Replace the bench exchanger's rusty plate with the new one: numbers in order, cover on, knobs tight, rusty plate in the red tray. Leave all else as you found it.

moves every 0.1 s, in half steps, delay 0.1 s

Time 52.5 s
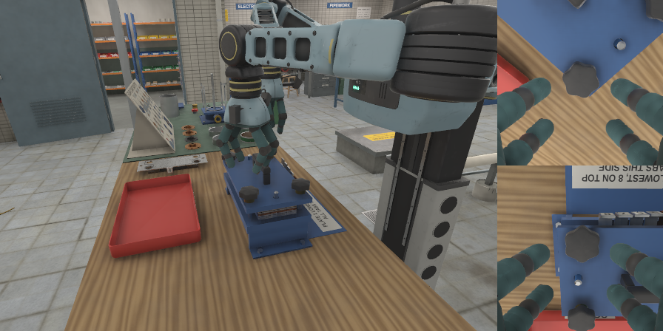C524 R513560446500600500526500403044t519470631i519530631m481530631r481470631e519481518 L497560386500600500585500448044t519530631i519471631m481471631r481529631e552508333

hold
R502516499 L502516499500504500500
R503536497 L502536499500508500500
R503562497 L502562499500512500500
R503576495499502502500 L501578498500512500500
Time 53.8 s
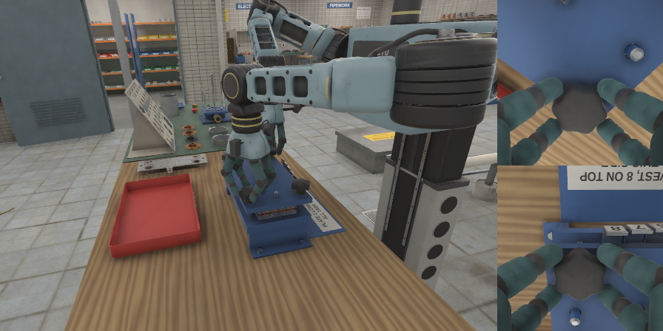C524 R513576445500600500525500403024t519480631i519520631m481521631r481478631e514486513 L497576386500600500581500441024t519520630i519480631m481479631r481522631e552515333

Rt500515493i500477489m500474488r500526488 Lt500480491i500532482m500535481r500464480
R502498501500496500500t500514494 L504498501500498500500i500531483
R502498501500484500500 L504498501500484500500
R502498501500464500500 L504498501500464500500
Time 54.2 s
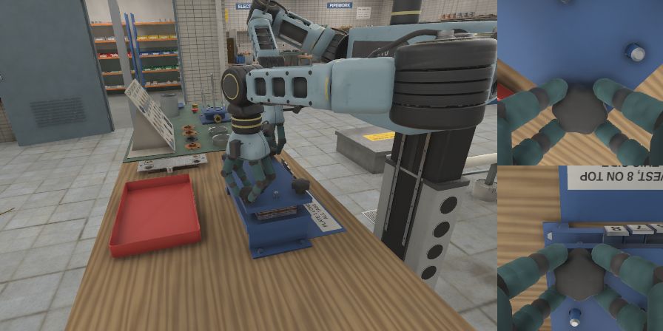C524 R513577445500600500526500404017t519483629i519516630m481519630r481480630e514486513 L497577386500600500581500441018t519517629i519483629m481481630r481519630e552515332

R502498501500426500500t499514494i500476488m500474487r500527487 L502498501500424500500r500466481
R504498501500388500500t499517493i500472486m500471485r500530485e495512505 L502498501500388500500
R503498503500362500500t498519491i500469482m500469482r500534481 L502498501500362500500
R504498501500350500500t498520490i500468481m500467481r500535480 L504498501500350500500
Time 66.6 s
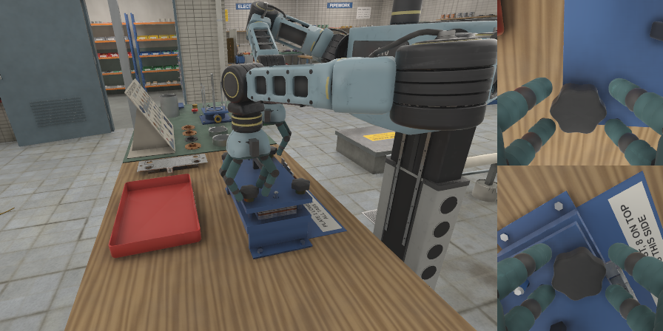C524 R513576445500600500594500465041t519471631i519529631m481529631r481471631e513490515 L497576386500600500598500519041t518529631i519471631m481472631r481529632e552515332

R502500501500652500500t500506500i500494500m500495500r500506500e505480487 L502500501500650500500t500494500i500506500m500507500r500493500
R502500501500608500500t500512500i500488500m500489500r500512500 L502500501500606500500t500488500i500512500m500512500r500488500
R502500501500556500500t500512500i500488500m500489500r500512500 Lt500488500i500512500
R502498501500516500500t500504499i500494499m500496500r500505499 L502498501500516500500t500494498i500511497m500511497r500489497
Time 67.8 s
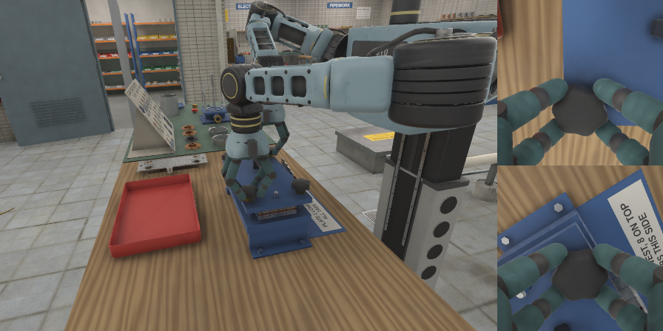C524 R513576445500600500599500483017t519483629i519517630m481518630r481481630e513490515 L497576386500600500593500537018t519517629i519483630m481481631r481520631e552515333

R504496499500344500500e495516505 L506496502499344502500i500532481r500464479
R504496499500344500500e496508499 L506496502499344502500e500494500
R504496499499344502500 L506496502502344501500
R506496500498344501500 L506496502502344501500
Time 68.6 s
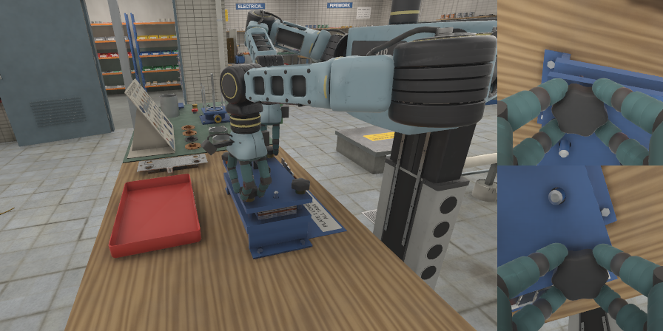C524 R512576445500600500501500600017t520483629i519517630m481518630r481482630e511495517 L497576385500600500448500586017t519516629i519483630m481481631r481519631e552514332

R506496502500344500500 L505496503499344502500
R506496502498342499500 L505494503500344500500
R506496502498342499500e498510499 L505496503500344500500
R506496502498342499500t499519491i501468482m501467481 L505496505500342500500
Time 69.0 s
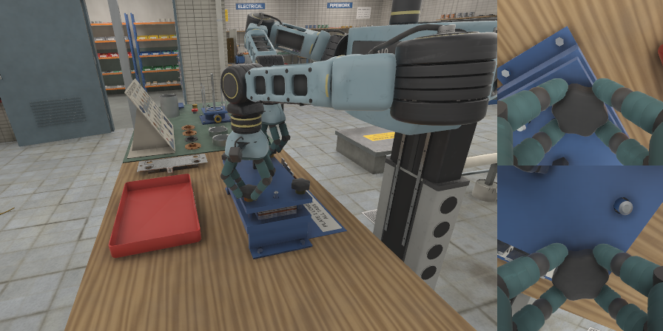C524 R513576445500600501424500565017t520484629i519517630m481518630r481482630e511497518 L497576385500600500401500516017t519516629i519483630m481481631r481520631e552514332

R506496502500344500500 L503496505498342499500
R506496502500344500500 L503496505498344499500
R506496502500344500500e498508501 L503496505498344499500e497494505
R506496502498344499500 L503496503500344500500
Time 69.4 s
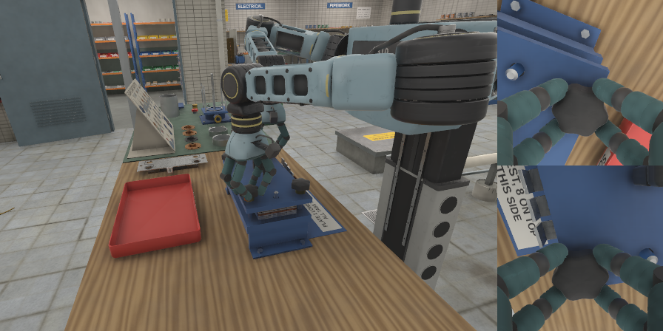C524 R513576445500600501401500484017t520484629i519517630m481518630r481482630e510499518 L497576385500600500424500434017t519517629i519484630m481481631r481520631e552514332

R504496501500344500500 L503496503500344500500
R504496501500344500500e499506504 L501496502500344500500
R504496501500350500500t499515494i501475488m501474487r501527487 L501496502498350499500i500531482m500535480
R504496501500384500500t500505498i500491497m500491497r500510497 L501496502500384500500t499488495i500523489m500526487r500473487
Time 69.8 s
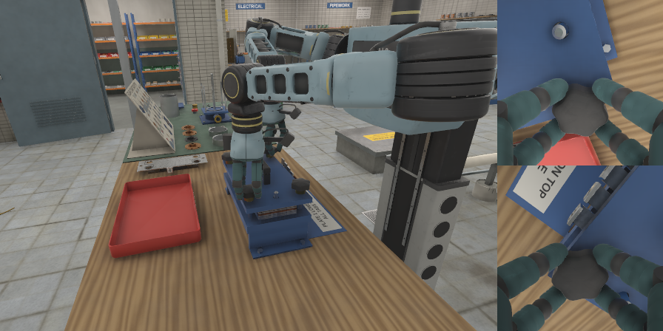C524 R513576445499600500449500414017t520484629i519517630m481518630r481482630e510500519 L497576386500600500501500400017t519517629i519484630m481481631r481520631e552513332

R504496501500424500500t500499500i500501500m500501500r500499500 L501496502500424500500t499501500i500504498m500507497r500492497
R504496501500460500500t500497500i500503500m500503500r500497500 L502496501500462500500t499511502i500490501m500492500r500507500
Rt500495500i500504500m500505500r500496500 L502496501t499512502i500487501m500490500r500509500
Rt499491501i500509500m500508500r500492500 L502496501500494500500t499511502i500486501m500489500r500509500
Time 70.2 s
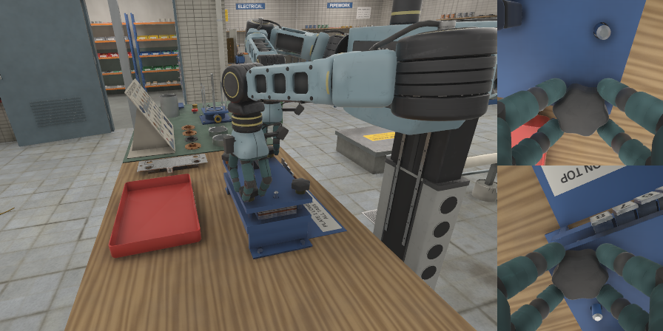C524 R513576445499600500489500401023t520481629i519520630m481521630r481478631e510501519 L497576386500600500542500409027t519523630i519480630m481478631r481523631e552513332

Rt499491501i500509500m500509500r500492500 Lt500505501i500491501m500493500r500506500
Rt499494501i500506500m500506500r500494500 Lt500501500i500498500m500498500r500502500
Rm500502501r500498501 Lt500499500i500501500r500499500
R502500501500528500500i500501501 L502500501500526500500
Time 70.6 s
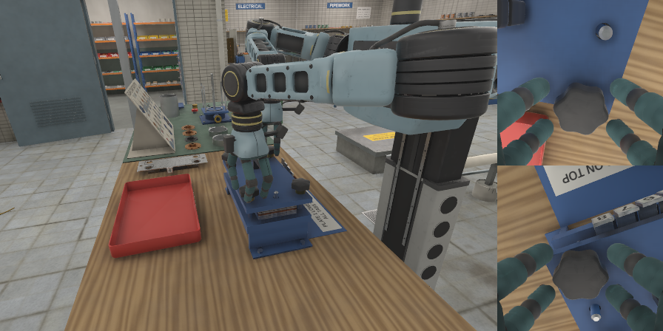C524 R513576445500600500491500400040t519472630i519528630m481529630r481471631e510501519 L497576386500600500544500410044t518530631i519470631m481470631r481530631e552513333

R502500501500574500500r500501500e500496494 L502500501500574500500t500499500
R502500501500618500500 L504498501500618500500
R502498501500644500500e501488496 L504498501500644500500
R502498501500656500500 L504500499500656500500
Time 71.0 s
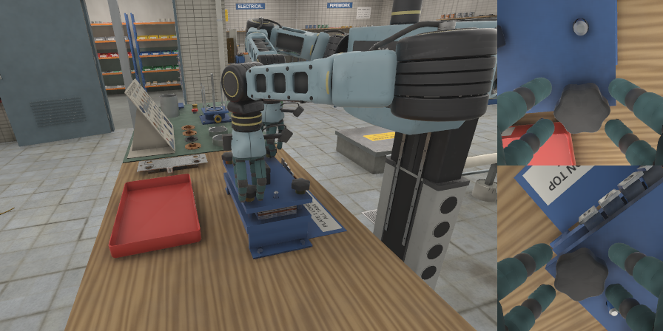C524 R513576445500600500451500413041t519472631i519529631m481529631r481472631e510501519 L497576386500600500504500400042t518529631i519471631m481471631r481529631e552513333

R502498501500658500500 L502500499500658500500e497496503
R502500501500660500500 L502500501500660500500
R502500501500660500500e501490496 L502498501500660500500
R502498501500660500500 L502498501500660500500
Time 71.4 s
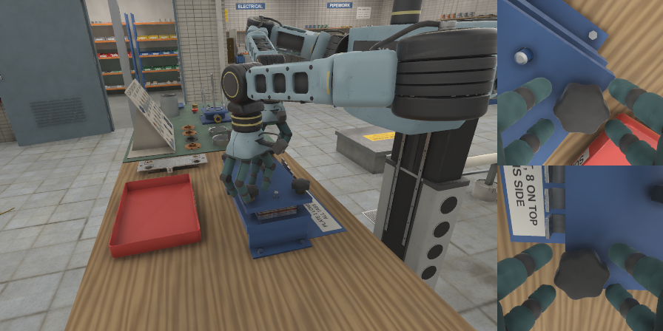C524 R513576445500600500402500482041t519472631i519529631m481529631r481472631e510499518 L497576386500600500426501433042t518529631i519471631m481471631r481528631e552513333

R502498501500660500500 L502498501499660502500
R504498501500660500500e503488497 L502498501499660502500
R504500501500660500500 L502498501500660500500
R502498501500660500500 L502498501500660500500
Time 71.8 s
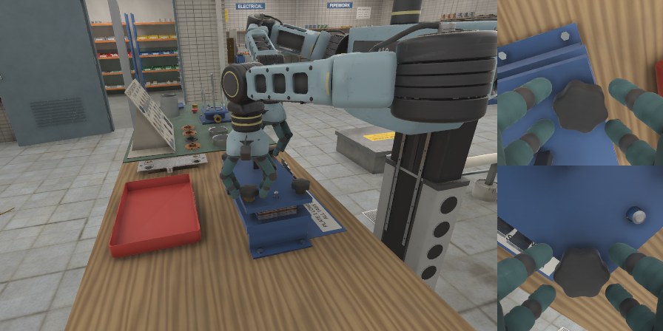C524 R513576445501600500424500565041t519472631i519529631m481529631r481472631e511498518 L497576386500600500401500516042t518529631i519471631m481471631r481528631e552513333

R502500501500660500500e503486497 L502498501500660500500
R502500501500660500500 L502500501500660500500
R502498501500660500500 L502500501500660500500
R502498501500660500500e503484495 L502500501500660500500e500498500
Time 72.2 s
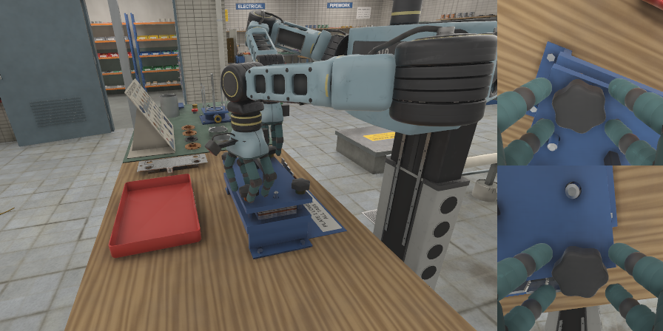C524 R513576445501600500503500600041t519472631i519529631m481529631r481472631e511495518 L497576386500600500451500587042t518529631i519471631m481471631r481528631e552514333

R502498501500660500500 L502498501502660501500
R502500501500660500500 L504498501502660501500
R502500501502660501500e502482492 L502498501502660501500
R502500501500660500500 L502498501500660500500
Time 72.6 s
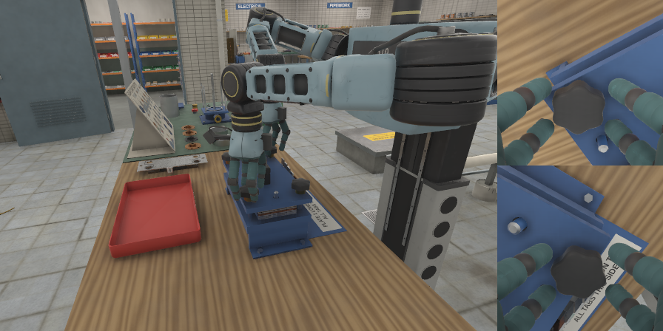C524 R513576445500600499580500560041t519472631i519529631m481529631r481472631e512493517 L497576386500600500537500593042t518529631i519471631m481471631r481528631e552514333

R502498501500660500500 L502500501500660500500
R504498501500660500500e505482489 L502500501500660500500
R502498501501660498500 L502500501500660500500
R502498501500660500500 L502498499500660500500e500498500
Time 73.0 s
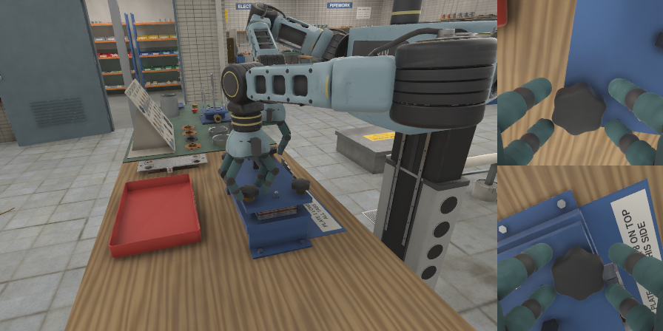C524 R513576445499600500597500476041t519472631i519529631m481529631r481472631e513490516 L497576386500600500595500530042t518529631i519471631m481471631r481528631e552515333

R502500501500660500500 L502498499500660500500
R502500501500632500500t500511501i500487500m500488500r500512501 L502498501500632500500t500488500i500512500m500511500r500489500
Rr500512501 Lr500488500
R502498501500534500500t500506500i500494499m500494499r500505500 L502500501500534500500t500489500i500511500m500511500r500489500
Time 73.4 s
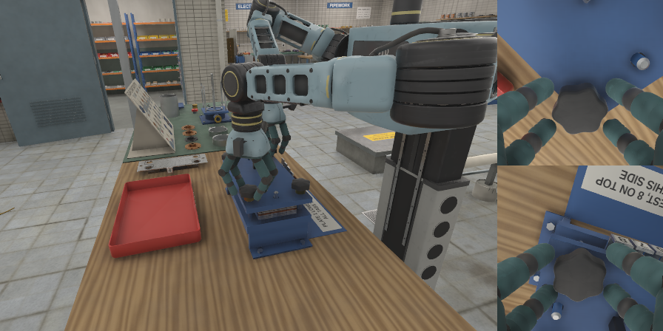C524 R513576445500600500549500413031t519477631i519524632m481524632r481476631e513487514 L497576386500600500587500451032t518523631i519476631m481475631r481524631e552515332

R502498501500504500500t500505497i500490496m500489496r500510496 L502500501500504500500t500494498i500509498m500509498r500491498
R502498501500468500500t500511495i500481492m500479491r500521491e499500498 L502500501500468500500t500486494i500521491m500522491r500477490
R502498501500422500500t500515493i500476489m500474488r500527487 L502500501500422500500t500477488i500533481m500534481r500464480
R502498501500380500500i500477489m500475488 L502498501500380500500t500477488i500534480m500536480r500464479
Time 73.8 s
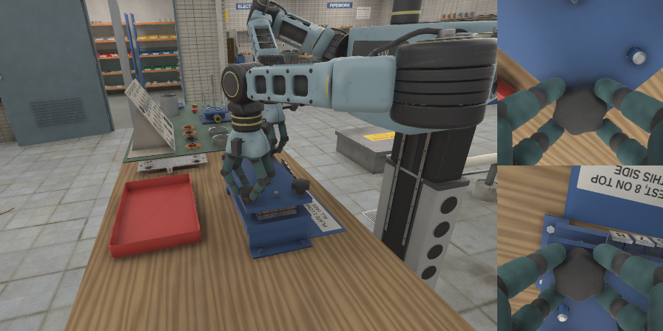C524 R513576445500600500549500413018t519482630i519517630m481519630r481480631e513487514 L497576386500600500587500452019t519517630i519482630m481480631r481520631e552515332

R502496501500358500500t499514494i500476488m500473487r500528486 L502498501500356500500r500464479
R504496501500348500500t499516493i500473486m500470485r500531484e496518509 L502496501500348500500m500535480
R504496501500346500500t499518492i500469483m500467482r500534481 L504496499500346500500i500532481e499494502
R504496501500344500500t499520490i500468481m500466480r500536479 L504496499501344502500
